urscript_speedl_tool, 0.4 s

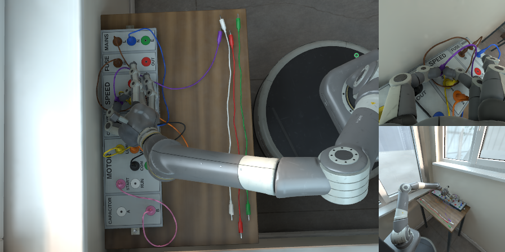R -209 1302 222, -51 60 62, 64 -22 74, 4, tips 0 -15 158, 30 100 174, 0 13 163, -30 95 176. Base. Camera 1373, -1 99 12, 100 1 0

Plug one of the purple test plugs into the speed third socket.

speedl(in_tool([-0.004, -0.003, 0.004, 0.00, 0.00, 0.00]), a=5)
rq_move(255)
set_thumb([0.000, 0.000, 0.000])
set_index([0.000, 0.000, 0.000])
set_middle([0.000, 0.000, 0.000])
set_ring([0.000, 0.000, 0.000])
set_base([0.000, 0.000, 0.000])
